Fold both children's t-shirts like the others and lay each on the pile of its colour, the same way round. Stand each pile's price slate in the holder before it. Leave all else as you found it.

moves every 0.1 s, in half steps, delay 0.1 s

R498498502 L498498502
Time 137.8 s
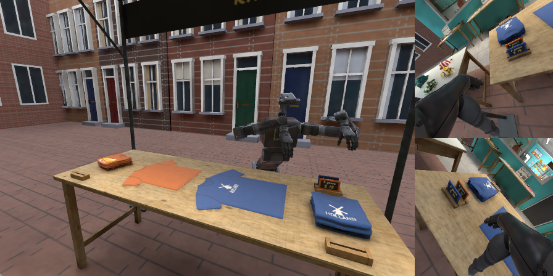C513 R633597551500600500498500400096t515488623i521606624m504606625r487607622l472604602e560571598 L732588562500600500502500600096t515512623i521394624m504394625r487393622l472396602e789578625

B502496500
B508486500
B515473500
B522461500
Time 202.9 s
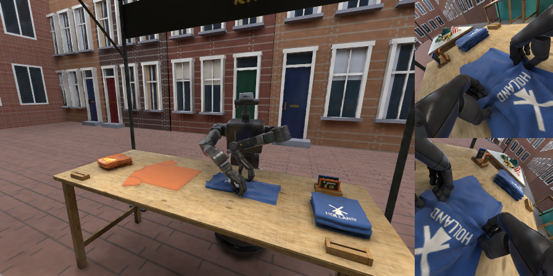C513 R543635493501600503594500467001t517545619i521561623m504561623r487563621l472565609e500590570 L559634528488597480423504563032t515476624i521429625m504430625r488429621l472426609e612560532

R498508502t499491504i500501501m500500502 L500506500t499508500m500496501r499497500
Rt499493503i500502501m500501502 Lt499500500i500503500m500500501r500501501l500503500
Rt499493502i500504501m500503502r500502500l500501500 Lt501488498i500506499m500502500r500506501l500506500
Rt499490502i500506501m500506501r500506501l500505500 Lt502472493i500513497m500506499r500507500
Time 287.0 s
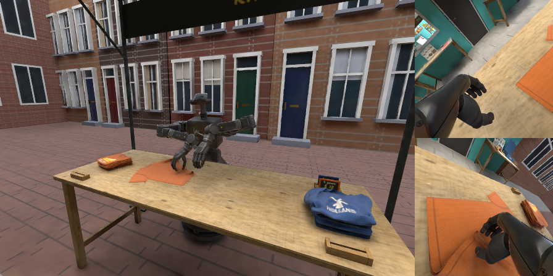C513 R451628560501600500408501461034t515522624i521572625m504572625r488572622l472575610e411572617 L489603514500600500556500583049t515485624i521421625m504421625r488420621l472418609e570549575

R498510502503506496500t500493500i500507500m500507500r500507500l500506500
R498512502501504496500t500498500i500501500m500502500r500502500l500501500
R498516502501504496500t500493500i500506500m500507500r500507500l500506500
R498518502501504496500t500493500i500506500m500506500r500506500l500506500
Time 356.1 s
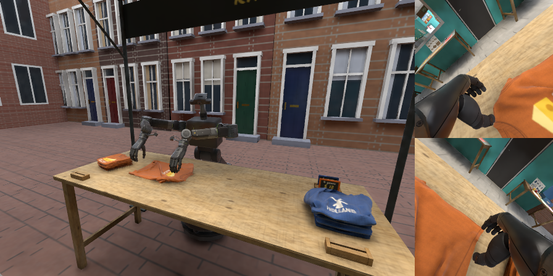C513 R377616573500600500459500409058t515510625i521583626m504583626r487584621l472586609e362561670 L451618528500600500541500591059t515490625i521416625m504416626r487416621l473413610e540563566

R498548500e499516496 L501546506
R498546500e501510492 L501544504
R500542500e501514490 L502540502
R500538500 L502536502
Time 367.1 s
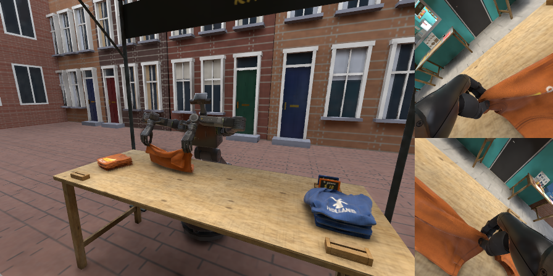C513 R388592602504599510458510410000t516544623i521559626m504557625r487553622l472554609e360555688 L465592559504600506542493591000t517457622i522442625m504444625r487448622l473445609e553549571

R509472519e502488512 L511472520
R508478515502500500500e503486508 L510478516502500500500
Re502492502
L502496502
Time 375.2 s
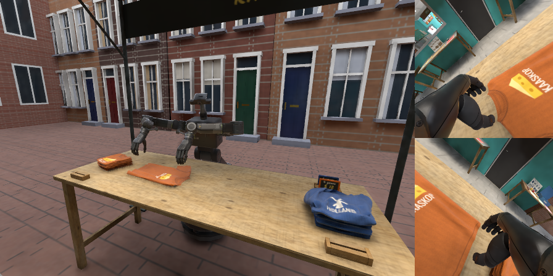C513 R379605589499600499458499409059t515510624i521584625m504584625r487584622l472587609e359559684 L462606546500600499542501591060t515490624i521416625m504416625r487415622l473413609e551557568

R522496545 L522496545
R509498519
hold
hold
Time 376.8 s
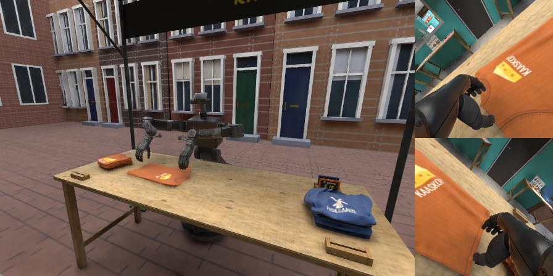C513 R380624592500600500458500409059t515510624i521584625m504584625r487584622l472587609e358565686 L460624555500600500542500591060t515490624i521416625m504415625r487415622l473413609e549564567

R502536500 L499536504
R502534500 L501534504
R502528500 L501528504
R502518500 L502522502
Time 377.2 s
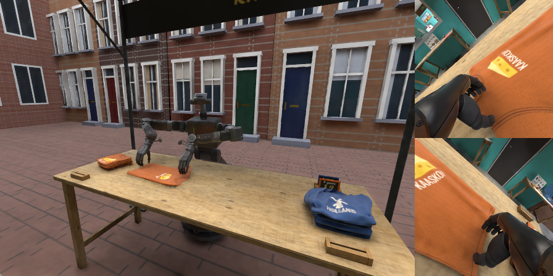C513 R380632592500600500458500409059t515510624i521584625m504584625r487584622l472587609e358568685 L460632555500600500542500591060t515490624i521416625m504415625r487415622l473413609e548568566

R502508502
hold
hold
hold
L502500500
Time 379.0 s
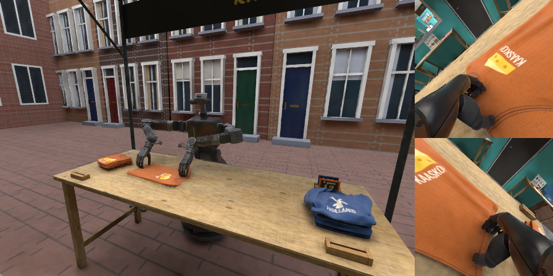C513 R380635592499600500458500409060t514509624i521584625m504584625r487584622l472587609e358570685 L460635555500600499542501591060t515491624i521416625m504416625r487415622l473413609e547571566

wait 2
Ri500501500
Rt501501500i500499500r500496500l500495500 Lt501498500i500501500r500505500l500505500
Rt501510500i500495500m500498500r500494500l500494500 Lt501489500i500505500m500503500r500506500l500506500
Rt501519499i500490500m500495500 Lt501480498i500510499m500505499
Rt502525496i500487499m500493499l500498500 Lt502475497i500513499m500507499r500503500l500503500
R502504502t502523495i500487498m500492499r500496500l500496500 L502504502t501478496i500513499m500509499r500505500l500504500
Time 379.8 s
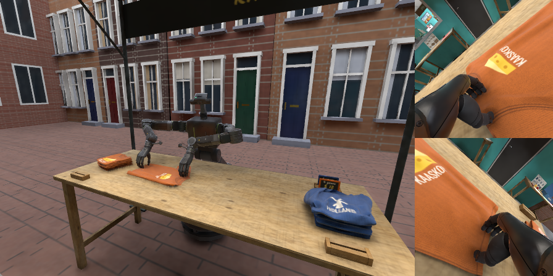C513 R380635592500600500458500409039t515524623i521576625m504580625r487579622l472581609e358570685 L460635555500600500542500591038t516475623i521424625m504421625r487421622l473420609e547571566

Rt501515496i500489498m500491499r500493500l500492500 Lt501486497i500511499m500509500r500508500l500507500
Rt501510498i500490499m500492500r500491500l500491500 L503504505t500491497i499511498m500509499r500509500l500508500
R501502504t500504500m500494500r500492500l500493500 Lt500498500i500507499m500506500r500508500l500508500
R502504502t499498502i500497500m500497501r500494500l500495500 Lt499503502i500503500m500504500r500507500l500507500
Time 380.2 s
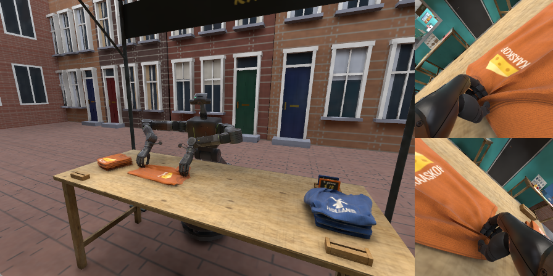C513 R380635592500600500458500409011t517540620i521564624m504569623r487569622l472571610e358570685 L459635555500600500542501591012t516461620i521436623m504432624r487432622l473430609e547571566

R502504502t499494503m500498501r500495500l500495500 Lt499506503i500499501r500505500l500505500
Rt499493503i500500501r500496500l500495500 L504504501t499506502m500501501r500504500l500504500
Rt499494502i500501501r500496500 L504506501t500505502i500499501r500503500l500503500
R502506502l500497500 Lt500505501
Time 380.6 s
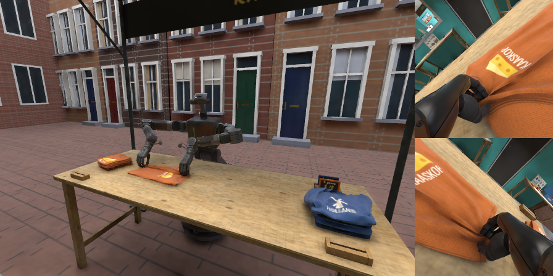C513 R380635591499600499458499409016t516534623i521564624m504567624r487563622l472565610e358570685 L460635555499600499542501591017t516467623i521436624m504434624r487437622l472435609e548571566

Rt500496501m500499501r500498500 Lt500504501i500498501r500502500l500502500
Rt500496501 Lt500504501r500501500l500501500
Rt500494501i500503501m500501501r500503500l500503500 Lt500505501i500497501m500499501r500497500l500497500
Rt500492502i500505501m500502501r500506500l500507500 Lt500507501i500495501m500498501r500493500l500493500
R503506505t500492502i500505501m500503501r500507500l501507500 L504506503m500497501r500493500l500493500
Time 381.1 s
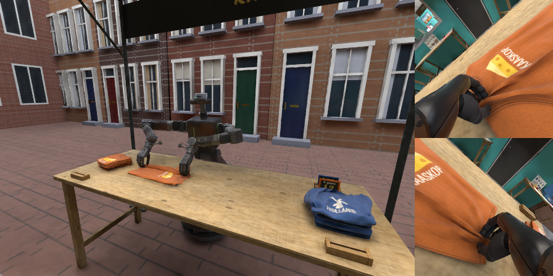C513 R380635591499600499458499409020t515531623i521565625m504567625r487565622l472567610e358570685 L460635555499600499542501591021t515470623i521436624m504433625r487435622l472433609e548571566

Rt499492501i500505501m500503501 Lt500507501i500494501
Rt499492501i500505501m500503501 Lm499497501
Rt500492501m500503501 Lt500505501i500495501m499497501
R502506502t500493501 L502504500t500505501i501495501m499497501
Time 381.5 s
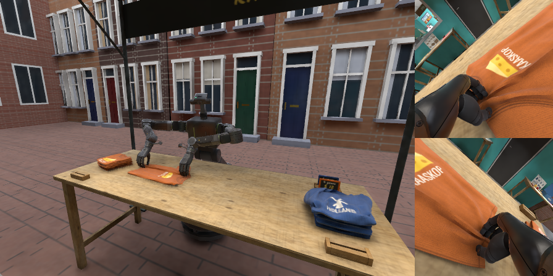C513 R380635591500600500458499409028t515526624i521569625m504569625r487570622l473571610e358570685 L460635555499600500542501591028t515474624i521432625m504432625r487430622l472429609e548571566

Rt500499500i500501500m500501500r500495500l500495500 Lt500501501i500498501m500499501r500505500l500504500
R500504502t501510498i500495499m500498499r500494500 L502506500t501491499i500504500m500502500r500506500l500506500
Rt502519496i500491498m500495499 Lt501482496i500509498m501505499
Rt502523493i500488497m500494498 Lt502476493i500512497m501507498r500503500l500504500
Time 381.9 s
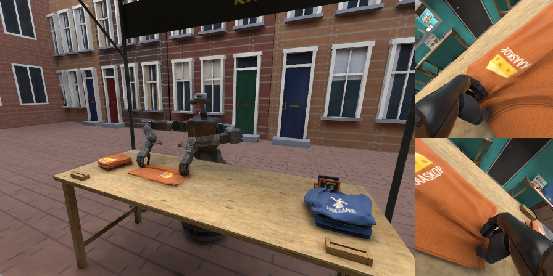C513 R380635591500600500458500409019t515533623i521565624m504567624r487564622l473567610e358570685 L459635555500600500542501591020t516468623i521434625m504433625r487436622l472434609e547571566

R502504502m500495499r500499500l500498500 L504504503t502482494i500511497m500507498r500503500l500503500
Rt501509497i500494499m500496500r500498500l500497500 Lm500505499r500503500l500503500
R503502505i500495499r500497500 L503504505t501492497i499507498r500503500l500503500
R501504504t501506498i500494499m500497500l500497500 L504504503i499508498m500504499r500503500
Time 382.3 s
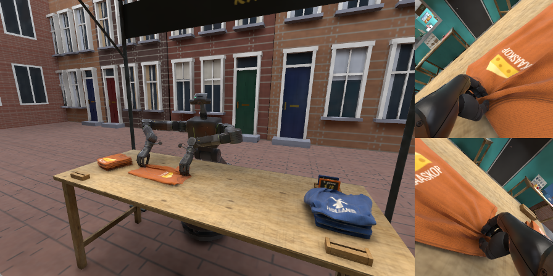C513 R380635591500600500458500409002t516544620i521560624m504562624r487562622l473564610e358570685 L460635555500600500542501591003t517457620i521440624m504439624r487439622l472437609e547571566

Rt501508497i500493498m500496499r500497500l500497500 Lt501491497l500502500
R502506502i499492498r500497500 L504506503r500502500
Rt500507498i499493498m500498500l500498500 Lm500503500r500502500l500502500
Rt500506498 Lt500494498i500507499
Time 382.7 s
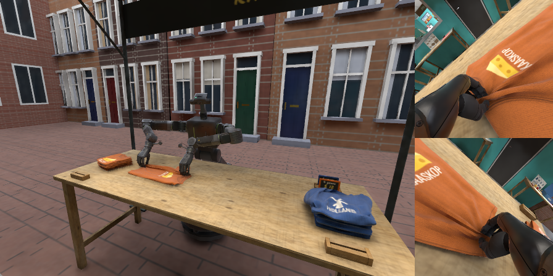C513 R380635591500600499458499409000t516544620i520560624m504559623r487558622l473560610e358570685 L459635555499600499542501591003t516458621i521440624m504440624r487442622l472440609e547571566

Rt501509497i500492498m500498500r500499500l500498500 Lt501490496i500509497m500504499l500502500
Ri500491498m500497500r500499500 Lt501489496i500510497m500505499r500502500
Rt501510496r500498500 L504508503i500510497l500502500
Ri500490497m500497499l500499500 Lt501488495
Rt501511496m501496499r500498500l500498500 Lm501505498
Lt501487495i499511497r500502499
Ri499490497 L504506503
Rt501512495r500499500
Ri499489497m500496499 Lt501486494m500505498l501501500
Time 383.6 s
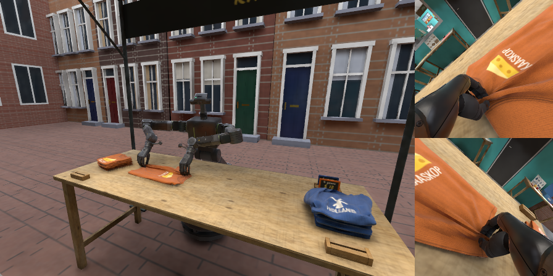C513 R380635591499600499458499409000t516544621i521559625m505557624r487555622l473557610e358570685 L459635555499600499542501591002t516458622i520441625m504442624r487445622l472443609e548571566

Rt501513495l500499500 Li500512496m500506498
Ri500489496r500499500
Ri500488496m500496498 Lr500502500l500501500
Rt501514494m500495498r500499500l500499500 Lt501485494
R501500504 L504500501
R500492502502500498500 L502490498502500498500
R498480500502500498500r500499500 L501478496
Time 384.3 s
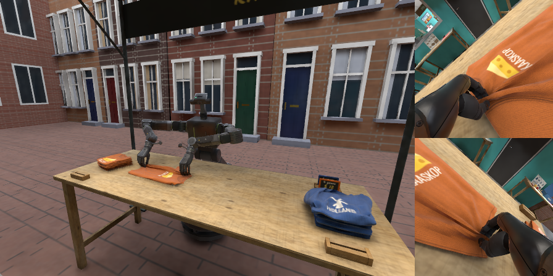C513 R380634592500600500458500409000t517544622i522559625m504557624r487554622l472556610e358570685 L460634555500600500542500591002t517458622i521441625m504442625r487446622l473444609e548571566

R499470496l500499500 L499466492502500498500m500506498l500501500
R497466494 L500462488
R495468489502500500500 L498462484
R492470485 L495462479i499513496
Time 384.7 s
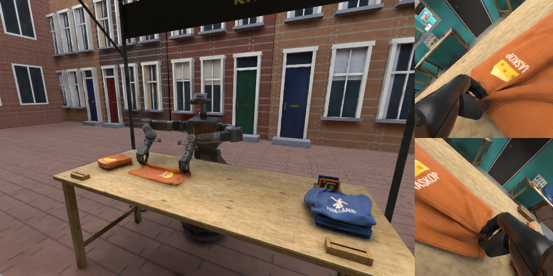C513 R378628590500600501458501409000t517544622i522559625m504556624r487553622l472555610e358568685 L459627552501600501542499591001t517458622i521441625m504443625r487446622l472445609e548567566

R491470479 L489462474t501484494
R489470474t501515494 L486460470i499513495r500501500
R490470472 L487460466m500506497r500502500l500501500e486478502
R488470470i499487495 L485458462t501483493i499514495m500507497
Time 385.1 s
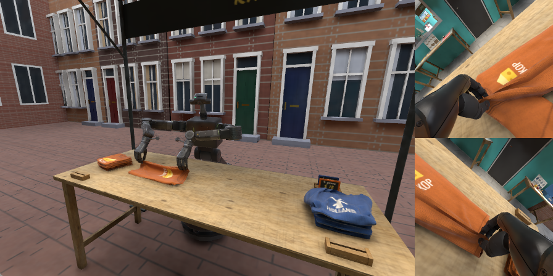C513 R376623585500600502458502409000t517544622i522559626m504557624r487553622l472555610e359566681 L456620546501600501542498591001t517458623i521441626m504442625r487446622l472445609e546564566

R488468468m500495498r500499500 L485458462
R488466468 L485456464
R488466470e508482475 L485454464r501502500l500501500
R488466472l500499500e507482479 L487456466498498500500
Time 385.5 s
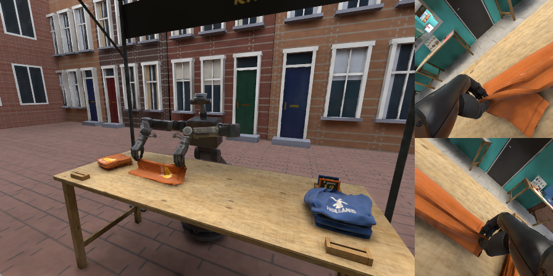C513 R373617578501600501458502409000t517544622i522559626m504557625r487552622l472555610e360563676 L453611538501600501542498591001t516458623i520441626m503443625r487447622l472446609e542560567

R490464472e507486479 L486456468
R490464472e510486475 L486456468
R489464474 L486456468
R489468476 L488460468
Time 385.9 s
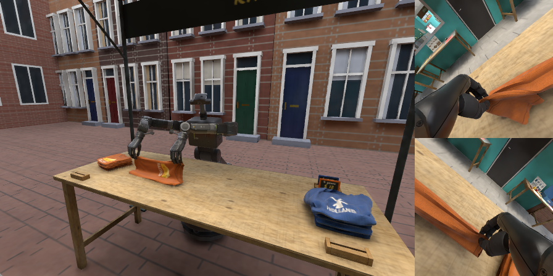C513 R370609572501600501458501409000t517544622i522559626m504556625r487552622l472554610e362559672 L449601530501600501541499591001t516458623i520441626m503443625r488448622l472447609e538556568

R491472477 L490468470
R491470477 L490466470
R493472479 L489466474
R492474483 L491470479
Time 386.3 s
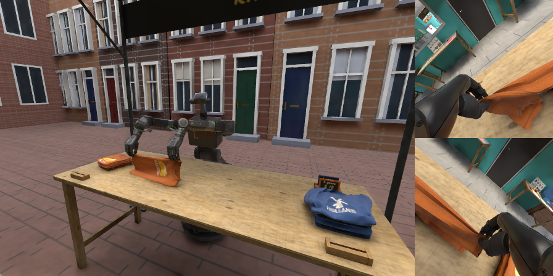C513 R368605568501600502458502409000t517544622i522559626m504556625r487552622l472554610e364558667 L447596525501600501541499591001t516458623i520441626m503443625r488448622l472447609e533555568

R494476485 L492474483
R497482492 L498482488
hold
L502496500
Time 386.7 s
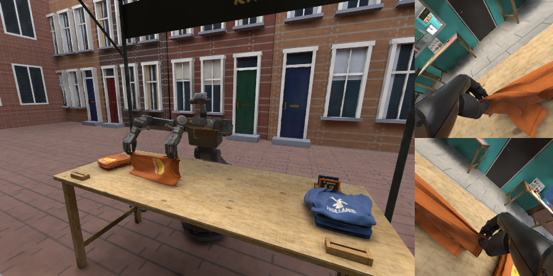C513 R367601565501600501458501409000t517544622i522559626m504556625r487552622l472554610e365557665 L445593522501600501541499591001t516458623i520441626m503443625r488448622l472447609e530554569

R502498500
hold
hold
hold
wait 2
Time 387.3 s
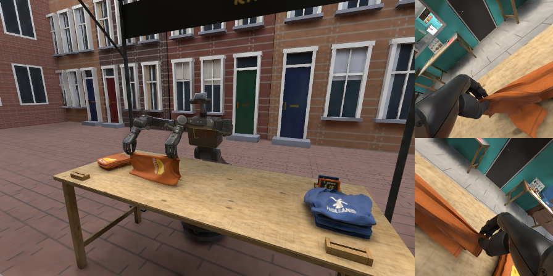C513 R367602565500600501458501409000t517544622i522559626m504556625r487552622l472554610e365557665 L445593522501600501541499591001t516458623i520441626m503443625r488448622l472447609e530554569

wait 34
R505498509 L509500509
R508500517498500500500 L514504518500502502500
R511502524 L516506527
R513504524498500502500 L518508529
R513508524 L518512529
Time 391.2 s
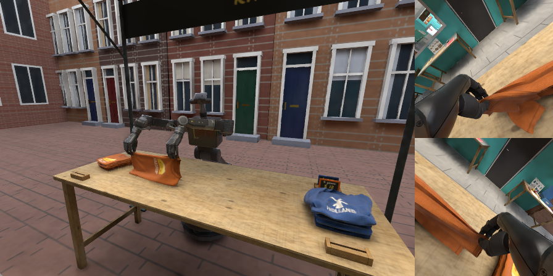C513 R369602569500600500458500409000t517544622i522559626m504556625r487552622l472554610e363558669 L447594527500600500542500591001t516458623i520441626m503443625r488448622l472447609e535554568

R513510526 L518516529e522498499
R513516526e493504519 L516522531
R513518526e493504521 L516524531500500502500
R513522526e493508521 L516530531
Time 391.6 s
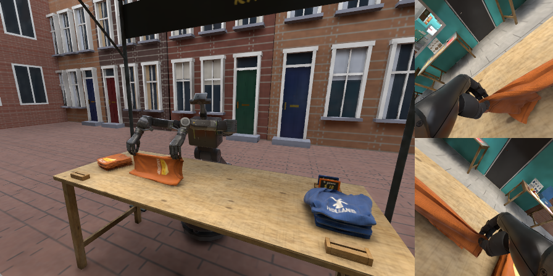C513 R371606574500600500458500409000t517544622i522559626m504556625r487552622l472554610e362559674 L450599533500600500542500591001t516458623i520441626m503443625r488448622l472447609e540555568

R515526526e494510517 L518534531500500500500
R515528524 L516536532
R515532526 L518542533
R513532526 L518542533
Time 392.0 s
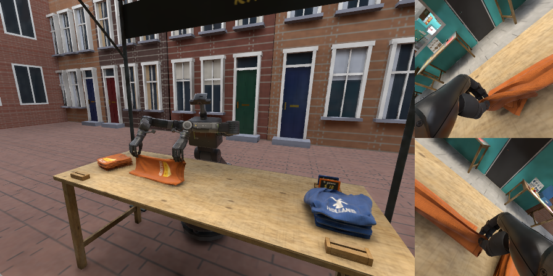C513 R373612579500600500458500409000t517544622i522559626m504556625r487552622l472554610e360561678 L453607539500600500542500591001t516458623i520441626m503443625r488448622l472447609e544558567

R514530528 L518538533
R514528528 L517538535
R514528528 L517540537
R515530526 L517540535e510512499
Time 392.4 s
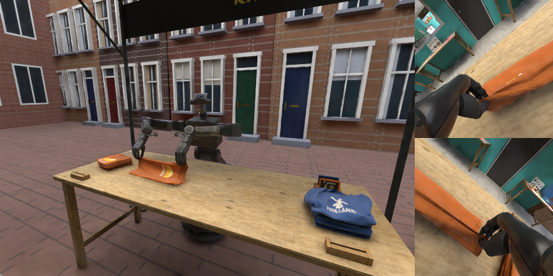C513 R376619584500600500458500409000t517544622i522559626m504556625r487552622l472554610e359564682 L456615546500600500542500591001t516458623i520441626m503443625r488448622l472447609e547562567

R515530526 L518538533
R515528526 L516536532
R513528526 L516536531
R513524524 L514532528
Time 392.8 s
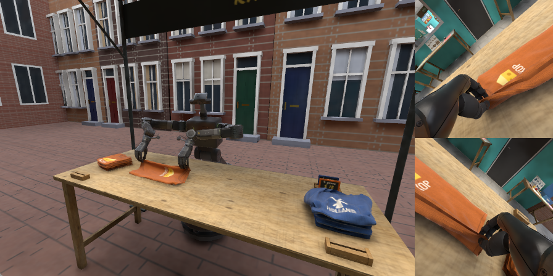C513 R378625590500600500458500409000t517544622i522559626m504556625r487552622l472554610e358567685 L459623552500600500542500591001t516458623i520441626m503443625r488448622l472447609e549565567

R511520524 L515528526
R511518522 L513524524
R511516520 L513522522
R510514518 L511518520
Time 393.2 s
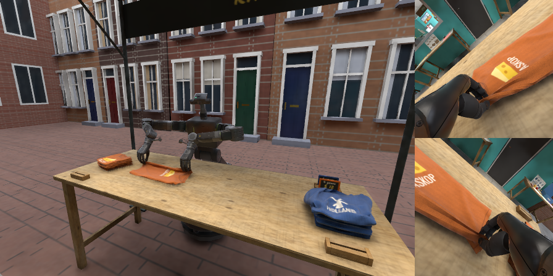C513 R380629593500600500458500409000t517544622i522559626m504556625r487552622l472554610e358569688 L461628557500600500542500591001t516458623i520441626m503443625r488448622l472447609e550568566

R508512515 L510514518
R507506511t500509496i498490496m500497498r500502500l500502500 L506508513t501488495i500511496m501505498r500499499l500498500
R507502509t499498501i499496499m500501500r500506500l500506500 L507502509t499499499i501505498m501500499r500495499l500494500
R505498509t498488503i499503500m500505501r500509500l500507500 L507498509t499510501i501498499m501495500r500492499l500489500
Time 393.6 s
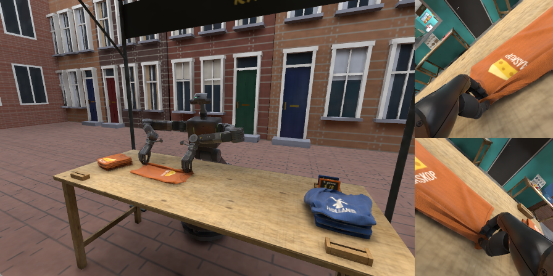C513 R381632596500600500458500409000t516544622i521559626m504557625r487553622l472555610e358570689 L463631560500600500542500591001t516458623i520441626m504443625r488447622l472446609e551569566

R505498509i500501500m500503501r500507500l500506500 L507498509t499508502i500500499m500498500r500493500l500494500e500492500
R505496511t499484501i500508500m500508500r500509500l500509500e499496508 L505498511t499513502i500493500m500492500r500490500l500492500
R507496509t500496500i500501500m500501500r500502500l500503500 L505498511t499506501i500496500m500497500r500495500l500496500
R507494509t500495500i500505500m500506500r500506500l500507500 L507494509t500508500i500492500m500492500r500492500l500491500
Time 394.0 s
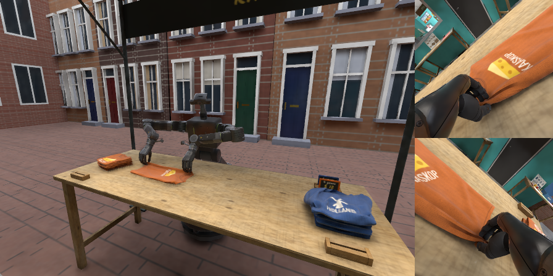C513 R382632598500600500458500409018t515530625i521563625m504563625r487563622l472564610e358569691 L464631562500600500542500591017t515469625i521438625m504437625r488437621l472436609e551568566

R507494509t500499500i500502500m500502500r500502500l500503500 L507492509t500501499i500499500m500499500r500499500l500498500
R507488511t500493500i500508500m500508500r500508500l500508500 L507490509t500505500i500494500m500494500r500494500l500494500
R507484509t500499500i500502500m500501500r500501500l500501500 L505486511t500502500i500498500m500498500r500498500l500498500
R505476509t500494500i500506500m500506500r500506500l500506500 L505476507t500507500i500492500m500493500r500492500l500492500
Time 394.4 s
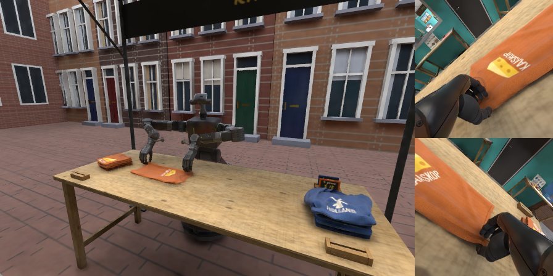C513 R383630600500600500458500409028t515525625i521569626m504569625r487569622l472571610e358569692 L465630564500600500542500591029t515475624i521431625m504431625r488431621l472429609e551567566

R503468506t500498500i500501500m500501500r500501500l500502500 L505466505t500502500i500498500m500498500r500498500l500498500
R502458502t500493500i500507500m500507500r500507500l500507500 L504456501t500507500i500493500m500493500r500493500l500493500
R500452498t500498500i500501500m500501500r500501500l500501499 L500450498t500502500i500498500m500498500r500498500l500498500
R499450494t500494500i500506500m500506500r500506500l501506499 L499450494t500507500i500493500m500493500r500493500l500493500
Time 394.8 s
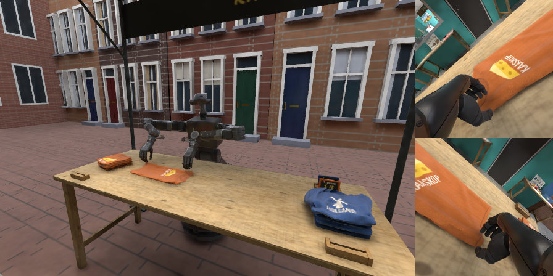C513 R383624600500600500458500409036t515521625i521573626m504573625r487573622l472575610e358567694 L465623564500600500542500591039t515480624i521426625m504426625r488426622l472423610e552564567

R501448492t500498500i500501500m500501500r500501500l501501500 L495450491500502500500t500502500i500499500m500499500r500499500l500499500e503470505
R501448494500504500500t500493500i500507500m500507500r500507500l501506500 L492452487500504500500t500507500i500494500m500494500r500494500l500494500
R501446492500506500500t501499500i500501500m500501500r500501500l500501500 L488450482500506500500t500502500i500498500m500498500r500498500l501499500
R501450492500508500500t501494500i500506500m500506500r500506500l500506500e502476486 L485454480500506500500t500507500i500493500m500493500r500493500l501495500
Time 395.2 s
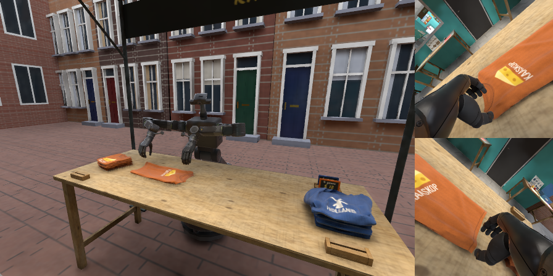C513 R383612599500600500456500410047t515516625i521578626m504578625r487578622l473580609e358564692 L463612561500600500544500590050t515486624i521420625m504420625r488420622l472418610e552559568

R502454488500508500500t500493500i500506500m500506500r500507500l500507500e504476484 L483458477500506500500l500496499
R504464488500512500500e504478482 L479466475500510502500
R504472488500514500500l500503500 L476472470500514502500
R506478487500516502500t500499500 L474478466500518500500l500499500
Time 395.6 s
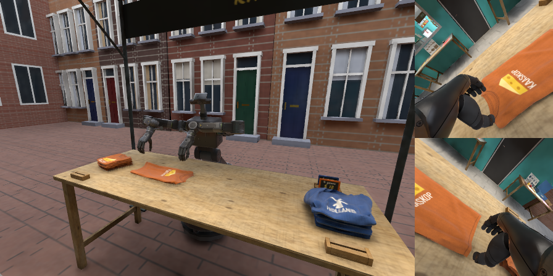C513 R383606597500600500451500413059t515510625i521583626m504583625r487585622l473587609e359560689 L459606556500600500549500587060t514490624i521416625m504416625r488415622l472414609e551556568

R506482485500516502500 L472482466498518500500
R505490491500510500500 L483490479
hold
L502496502500500502500
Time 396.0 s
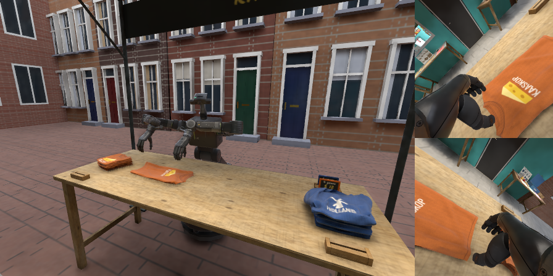C513 R383603594500600500443500418059t515509625i521584626m504584625r487585622l473587609e360558685 L454603551500600500557500582060t515491624i521416625m504416625r488415622l472413609e548557568

hold
hold
R503510505500498500500t500501500r500499500l500499500 L511508508500498500500t500499500i500501500m500501500r500501500
R503520508500494500500t500502500i500499500m500499500r500498500l500498500 L518518517500494500500m500501500r500502500l500501500
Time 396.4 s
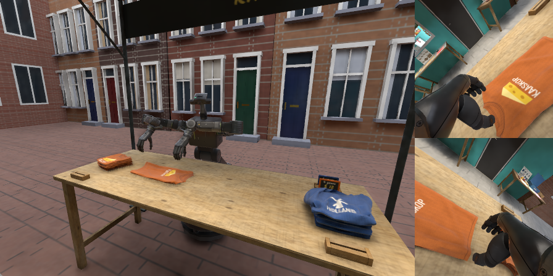C513 R383603594500600500443500418059t515509625i521584626m504584625r487585622l473587609e360558685 L454603551500600500557500582060t515491624i521416625m504416625r488415622l472413609e549557568

R502530512500492500500t501505500i500497500m500498500 L523528521500492500500t501494500i500503500
R504536513500490500500t500501500i500498500r500498500l500499500 L527532524500490500500t500498500m500502500r500502500l500502500
R504542513500490502500t500504500i500498500l500499500 L527538524500490500500t500495500i500503500e512510500
R504544513500488502500t500510499i500495499m500496499r500497500l500497500 L527542526500488500500t501490499i500506500m500504500r500502500l500503500
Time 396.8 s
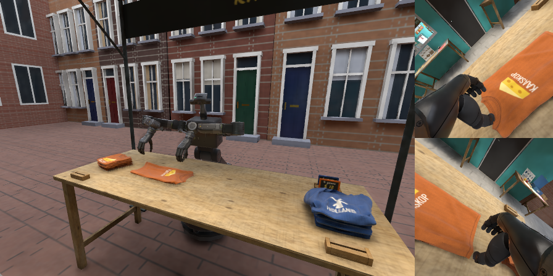C513 R384611596500600500449500414054t515512625i521582626m504582625r487583622l473585609e359562688 L460610556500600500551500586054t515487624i521419625m504418625r488418622l472415609e552559568

R502546512500488500500t500502500i500498500m500499500l500498500 L525546524500488500500t500499500i500501500m500501500l500502500
R503548510500488500500t500508499i500495500m500496500l500498500 L521548521500488500500t500494500i500504500m500503500r500502500l500502500
R503548506500490500500t500496500i500501500m500499500 L518550519502490500500t499504500i500499500m500501500
R503546506500492500500i500501500 L514550514500492500500t500503500
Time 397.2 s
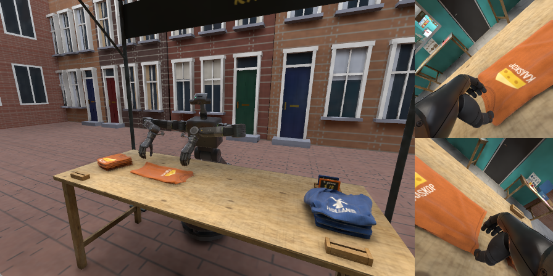C513 R384622598500600500456500410043t515519624i521577625m504579625r487581622l473582609e358566691 L464620560499600500544500590045t515481624i521422625m504420625r488419622l472418609e553564567

R501542506m500501500e500510502 L512548512500494498500e499520496
R501540504 L511544510e496518497
R502532502 L507538507500500500500e498518498
R502526502 L505532505e500518498
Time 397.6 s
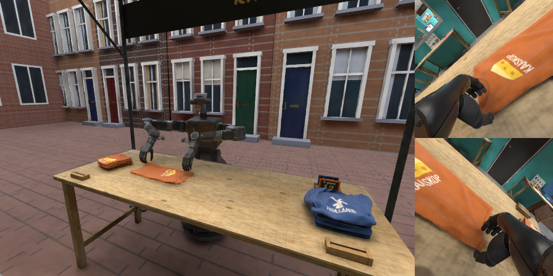C513 R384630599500600500458500409049t515515624i521579625m504579625r487580622l473582609e358569691 L465629562500600500542500591049t515485624i521421625m504420625r488420622l472418609e553568567

R502516502 L503518505
L502504502
hold
hold
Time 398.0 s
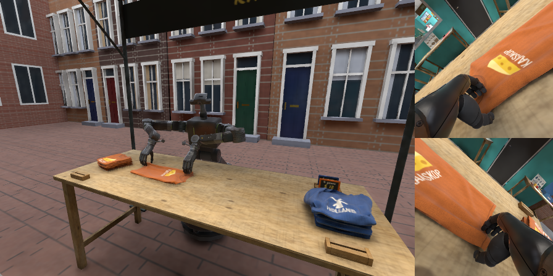C513 R384633599500600500458500409050t515515624i521579625m504579625r487580622l473582609e358570691 L466632562500600500542500591050t515485624i521421625m504420625r488420622l472418609e552569566

hold
hold
L500500500
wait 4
R502500500 L502500500
R502502500 L502502500
